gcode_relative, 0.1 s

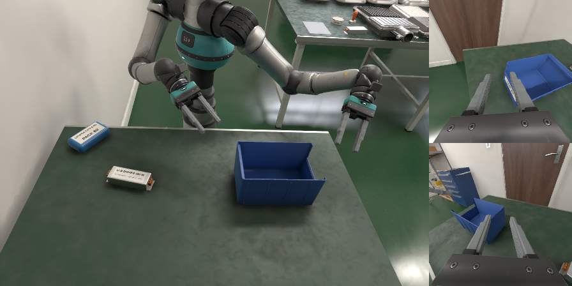R 307 328 196, 11 95 -31, 96 -19 -22, 43. L 66 643 179, 81 27 -52, 43 -87 22, 43. Camera 793 753 737, -56 -46 -69, -68 73 7

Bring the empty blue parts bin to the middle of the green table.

T1 G91 G1 X0.4 Y0.1 Z-9.0
T2 G91 G1 X-0.3 Y-0.1 Z-8.8
